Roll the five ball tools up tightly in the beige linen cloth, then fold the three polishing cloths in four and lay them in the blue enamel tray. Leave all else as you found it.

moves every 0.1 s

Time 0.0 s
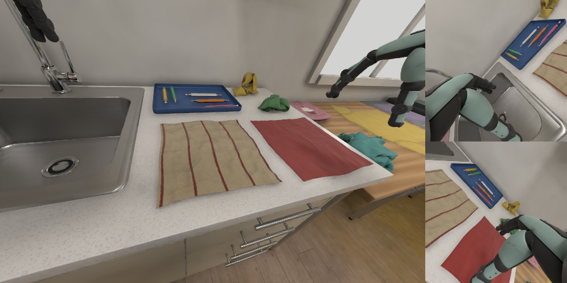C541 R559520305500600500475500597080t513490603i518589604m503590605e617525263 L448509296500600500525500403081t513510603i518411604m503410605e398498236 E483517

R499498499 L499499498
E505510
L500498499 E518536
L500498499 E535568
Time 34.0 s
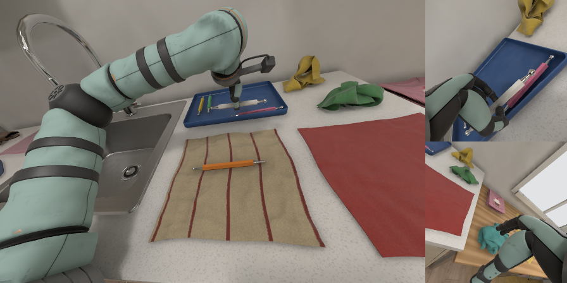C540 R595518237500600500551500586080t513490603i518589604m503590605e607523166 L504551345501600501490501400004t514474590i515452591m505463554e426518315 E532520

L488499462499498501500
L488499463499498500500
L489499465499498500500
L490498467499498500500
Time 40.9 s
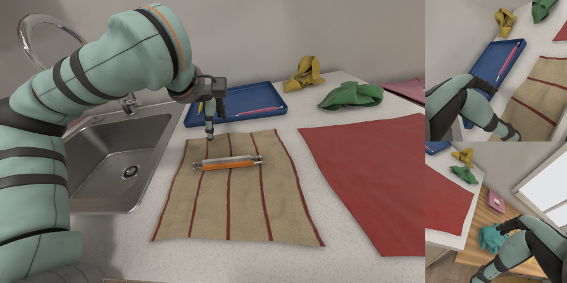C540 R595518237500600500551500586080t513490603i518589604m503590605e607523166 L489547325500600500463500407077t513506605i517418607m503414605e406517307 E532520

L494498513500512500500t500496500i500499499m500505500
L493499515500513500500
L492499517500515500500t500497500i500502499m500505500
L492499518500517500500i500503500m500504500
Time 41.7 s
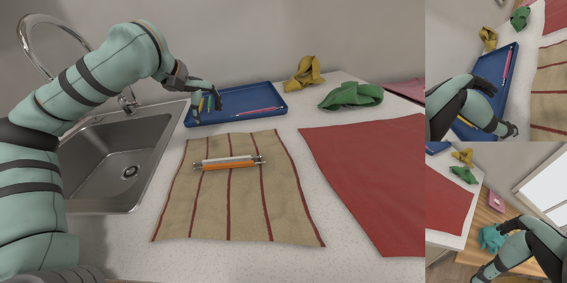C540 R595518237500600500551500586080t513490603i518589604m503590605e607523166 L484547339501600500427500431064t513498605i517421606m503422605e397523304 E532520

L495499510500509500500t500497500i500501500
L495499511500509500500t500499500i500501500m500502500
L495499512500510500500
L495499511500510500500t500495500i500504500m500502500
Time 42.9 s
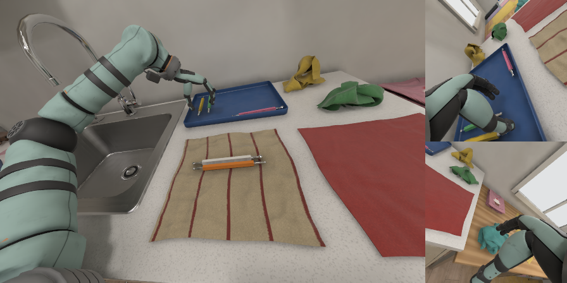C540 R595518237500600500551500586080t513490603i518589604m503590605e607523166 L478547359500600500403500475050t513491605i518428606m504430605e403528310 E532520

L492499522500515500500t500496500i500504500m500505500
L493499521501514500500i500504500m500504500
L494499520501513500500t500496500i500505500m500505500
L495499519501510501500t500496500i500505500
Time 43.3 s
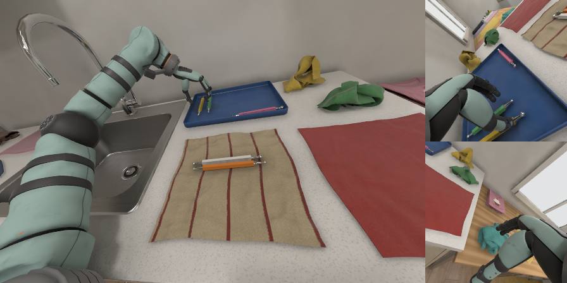C540 R595518237500600500551500586080t513490603i518589604m503590605e607523166 L475548369501600499400501497040t513487605i518434606m504436605e412530315 E532520

L496499517501508501500t500496500i500505500m500505500
L496500515500506500500t500495500i500505500
L497500513500503500500t500498499i500503499m500501499e528504508
L498502511501501501500t500493499i500505499m500503499e525506507
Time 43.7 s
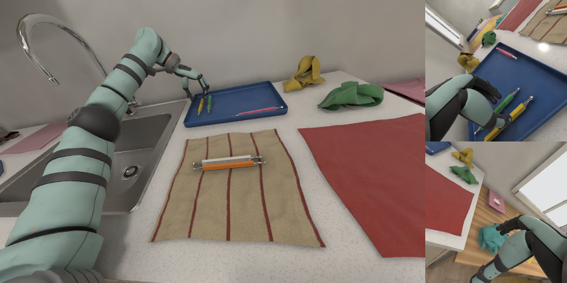C540 R595518237500600500551500586080t513490603i518589604m503590605e607523166 L473548376501600499400501507030t513482605i518440605m504440605e424530318 E532520

L499505510t500496500i500503500m500503500e524506506
L499507510t500498500i500501500m500501500e524504505
L499509510i500500501m500501500e524502503
L500508507t500499500i500501500e520500501
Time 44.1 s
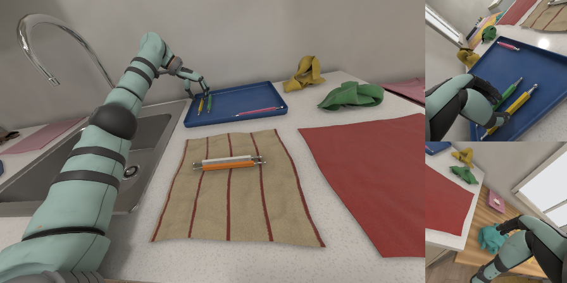C540 R595518237500600500551500586080t513490603i518589604m503590605e607523166 L473551381500600499400500507024t513479604i518442605m504442605e433532320 E532520

L500505503t500495499i500504499m500502500e515501501
Lt499500500i500501500m500499500
Lt500497499i500503499m500501500
Lt500500501i500500501
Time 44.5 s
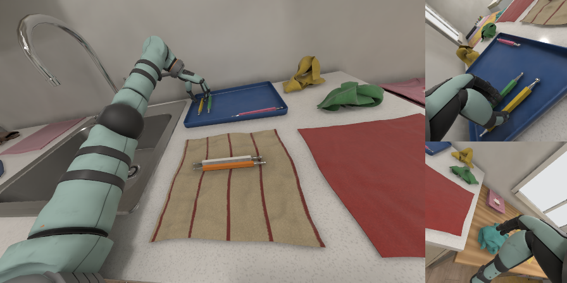C540 R595518237500600500551500586080t513490603i518589604m503590605e607523166 L473554383500600500400500507021t513477604i518444605m504443605e435533320 E532520

Lt500498500i500501500m500501500
Lt500495499i500503499m500502500
Lt500501500i500499500m500501500
Li500499501
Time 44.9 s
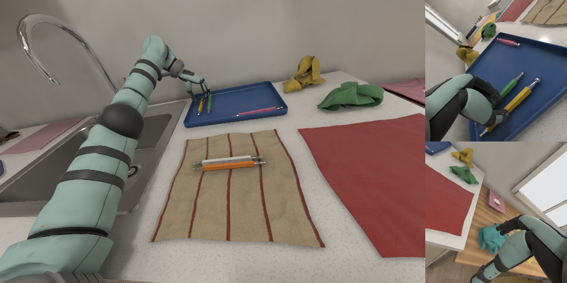C540 R595518237500600500551500586080t513490603i518589604m503590605e607523166 L473554383500600500400500507017t513475604i517445605m504445605e435533320 E532520

L500499496i500498501
hold
hold
hold
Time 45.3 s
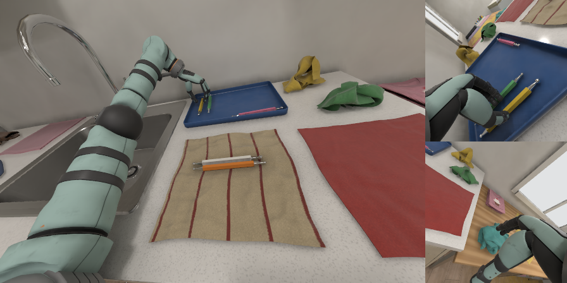C540 R595518237500600500551500586080t513490603i518589604m503590605e607523166 L473554383500600500400500507020t513477604i518444606m504445605e435533320 E532520

L498501497
L498504497
L498506497
L498507497
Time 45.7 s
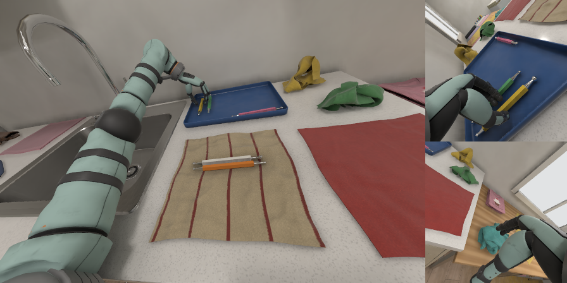C540 R595518237500600500551500586080t513490603i518589604m503590605e607523166 L473557383500600500400500507020t513477604i518444606m504445605e432535321 E532520

L498505497
L499503498
L500501498
L500501498
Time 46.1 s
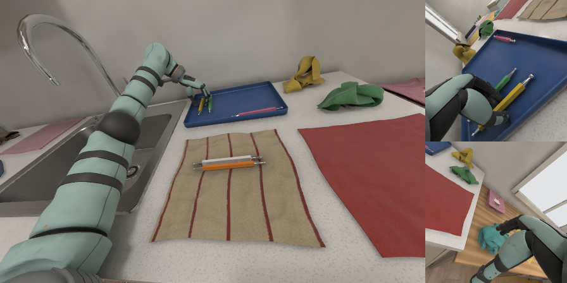C540 R595518237500600500551500586080t513490603i518589604m503590605e607523166 L473558383500600500400500507019t513477604i517445605m504445605e431537321 E532520

hold
hold
L499500498
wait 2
L499500498500500500500t500495500i500505500m500504500
hold
Li500506499m500504500
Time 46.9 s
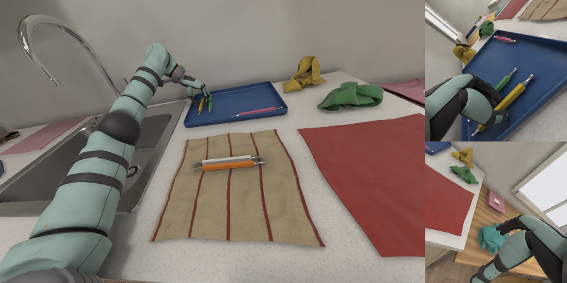C540 R595518237500600500551500586080t513490603i518589604m503590605e607523166 L473558383500600500400500507016t513475604i517446606m504447605e431537321 E532520

Lt500496500i500507499m500504500
Lt500501500i500503500m500504500
Lt500498499i500501499m500499500
Lt501493498i500503498m500500499
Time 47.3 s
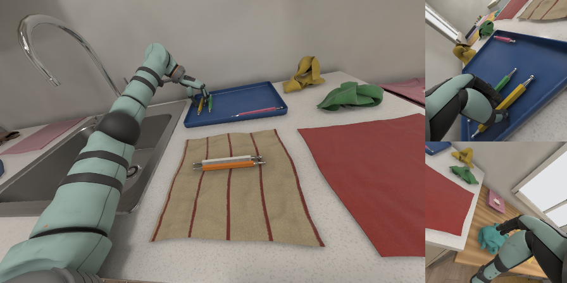C540 R595518237500600500551500586080t513490603i518589604m503590605e607523166 L473558383500600500400500507011t513474604i517450606m504450605e431537321 E532520

hold
L499499498i500504499m500501499
hold
Lm500502500
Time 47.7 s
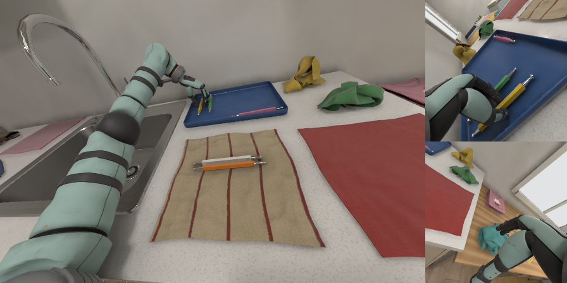C540 R595518237500600500551500586080t513490603i518589604m503590605e607523166 L473558383500600500400500507010t513472604i518450605m504449604e430537321 E532520

hold
hold
L500496498
L500492498
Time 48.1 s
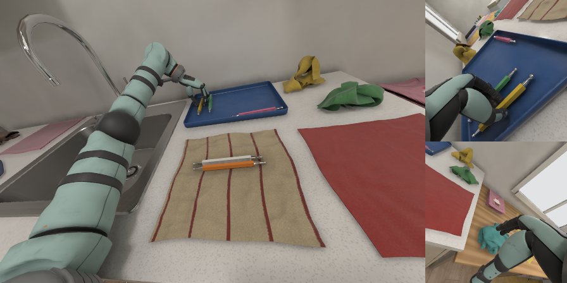C540 R595518237500600500551500586080t513490603i518589604m503590605e607523166 L473558382500600500400500507010t513472604i518450605m504449605e431537321 E532520

L499489497
L499488496
L500487496
L500488495
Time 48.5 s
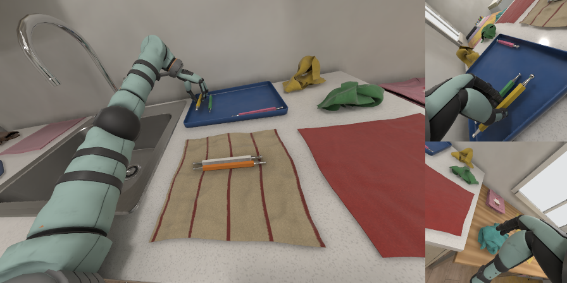C540 R595518237500600500551500586080t513490603i518589604m503590605e607523166 L473553382500600500400500507010t513472604i518450605m504449605e433534320 E532520

L500492496
hold
hold
hold
hold
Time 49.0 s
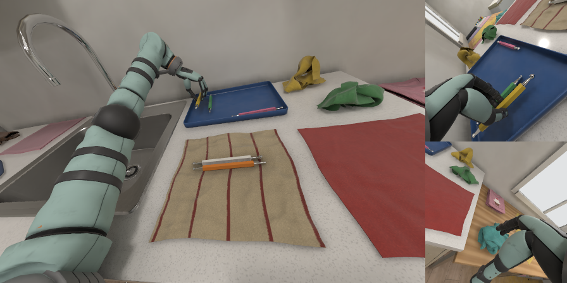C540 R595518237500600500551500586080t513490603i518589604m503590605e607523166 L473551382500600500400500507010t513472604i518450605m504449605e433533320 E532520

L500497494500499500500
L501494491500497500500
L502491487500495500500
L504490483500493500500
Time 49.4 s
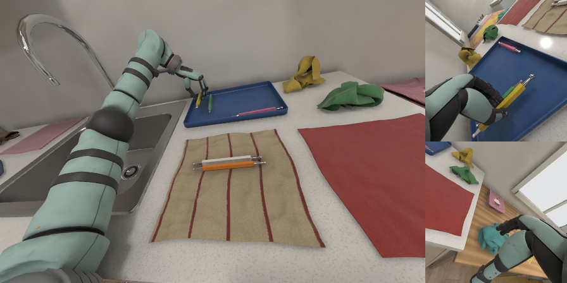C540 R595518237500600500551500586080t513490603i518589604m503590605e607523166 L473550379499600500400499503010t513472604i518450605m504449605e427534320 E532520

L504491481500492499500
L504492481500492499500
L504495482500491499500
L505498482499491500500
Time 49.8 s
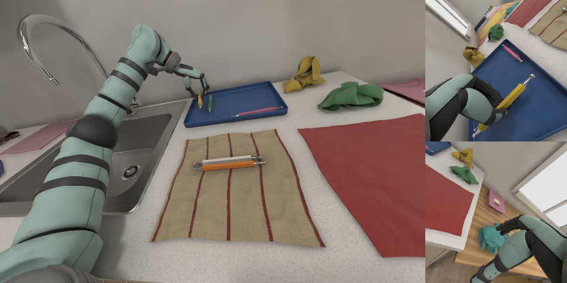C540 R595518237500600500551500586080t513490603i518589604m503590605e607523166 L476547371500600501401500489010t513472604i518450605m504449605e415536317 E532520

L505499481499490500500
L505499481500489499500m500503499
L504498480500488499500
L505498479499487500500
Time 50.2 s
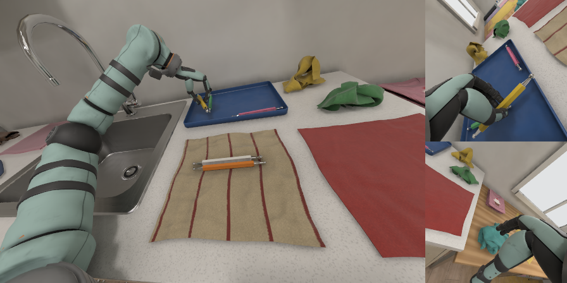C540 R595518237500600500551500586080t513490603i518589604m503590605e607523166 L478547363500600500404500473010t513472604i518450605m504450605e407535314 E532520

L506499478499487500500
L506499478500487499500
L505499478500486499500
L505498477500485500500
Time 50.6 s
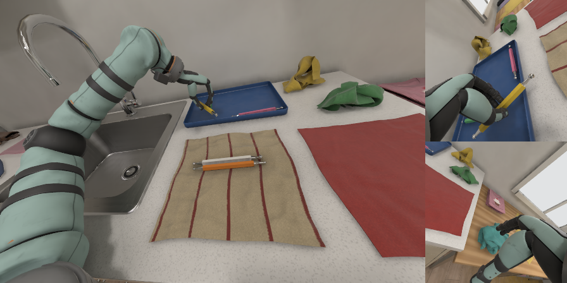C540 R595518237500600500551500586080t513490603i518589604m503590605e607523166 L481547353500600500412501453010t513472604i518450605m504450605e401533310 E532520

L506498477500484500500
L506498477499484500500
L506498476499484500500
L506499476499484500500
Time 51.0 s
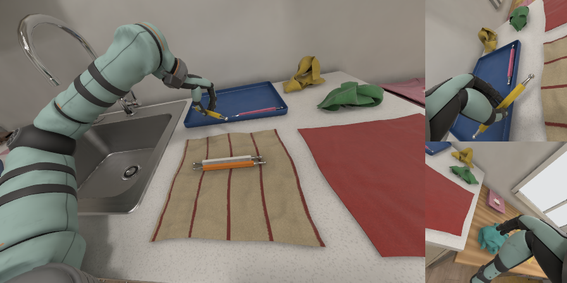C540 R595518237500600500551500586080t513490603i518589604m503590605e607523166 L483547343500600500426500432010t513472604i518450605m504450605e399530308 E532520

L506499477500485500500
L506498477500485500500
L506498476499485500500
L505499476499485500500
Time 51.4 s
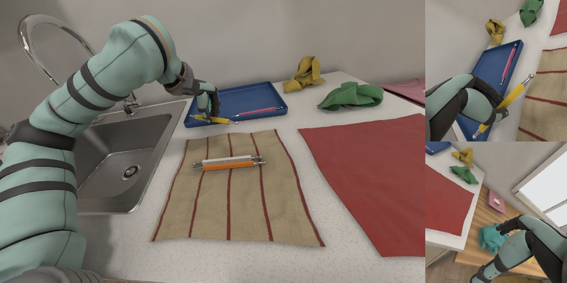C540 R595518237500600500551500586080t513490603i518589604m503590605e607523166 L486547334500600500442500419010t513472604i518450605m504450605e402527309 E532520

L505499477500486500500
L505499478500486500500
L505499478499487500500
L505498478499488500500
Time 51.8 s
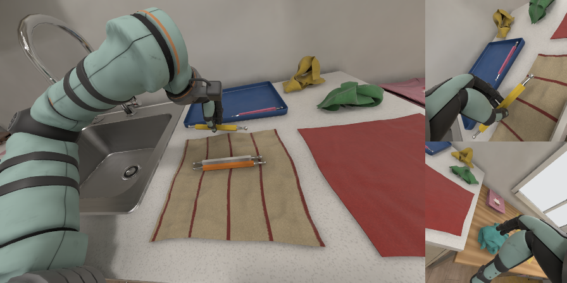C540 R595518237500600500551500586080t513490603i518589604m503590605e607523166 L488548324500600500461500408010t513472604i518450605m504450605e407522310 E532520

L504498479500489500500
L503499480500490500500
L502499481500491500500
L502499481500492500500
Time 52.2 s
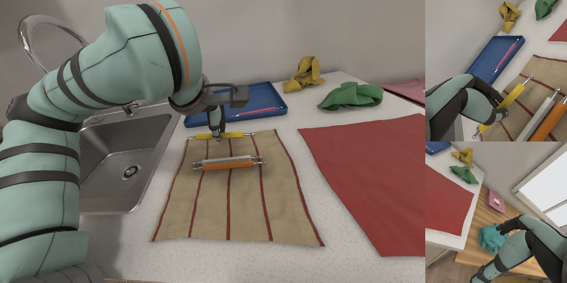C540 R595519237500600500551500586080t513490603i518589604m503590605e607523166 L490548315500600501478501402010t513472604i518450605m504450605e413516311 E532520

L503501481500494499500t499494498
L502504481499494499500
L501507480499494500500
L502509480500495501500
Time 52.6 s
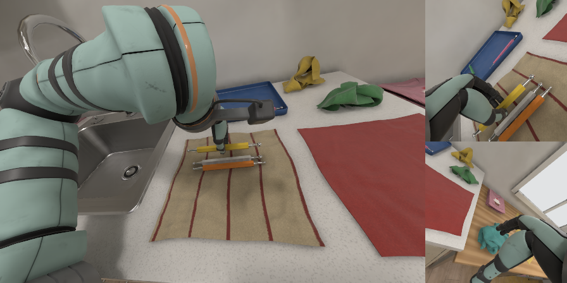C540 R595519237500600500551500586080t513490603i518589604m503590605e607523166 L491550306500600500488500401010t512472604i518450605m504450605e418511310 E532520

L502510482500495500500e513488497
L501510484499496500500e511489497
L500507488499497500500e509493498
L500504492e506495499
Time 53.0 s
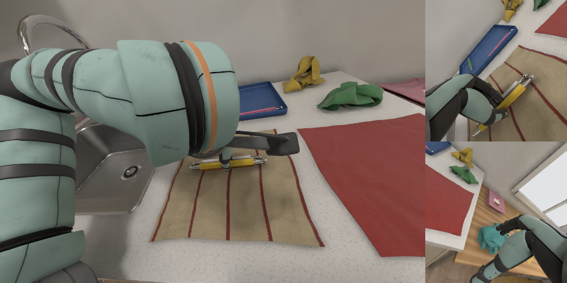C540 R595518237500600500551500586080t513490603i518589604m503590605e607523166 L492555299500600500494500400010t512472604i518450605m504450605e423506308 E532520

L499502496
hold
hold
hold
hold
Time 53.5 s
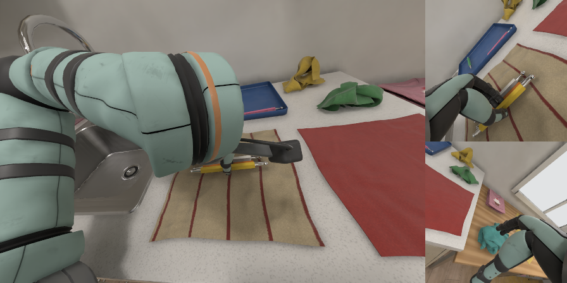C540 R595519237500600500551500586080t513490603i518589604m503590605e607523166 L492556299500600500494500400010t512472604i518450605m504450605e424505308 E532520

hold
L499498501
Lt501494498m500503498
L499499500
hold
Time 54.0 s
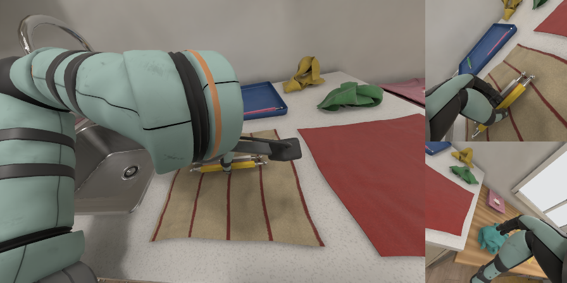C540 R595519237500600500551500586080t513490603i518589604m503590605e607523166 L492556299500600500494500400009t513472604i518450605m503450604e424505308 E532520

hold
L498499499
L498500499500501500500
hold
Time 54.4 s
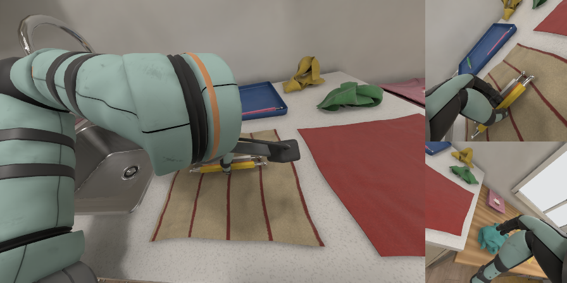C540 R595519237500600500551500586080t513490603i518589604m503590605e607523166 L492556299500600500494500400009t513472604i518450605m503450604e423506308 E532520

Lt500495499i500503499m500501499
Lt500498500i500501500m500501500
Lt500501500i500499500m500499500
Lt500501500i500498500m500499500
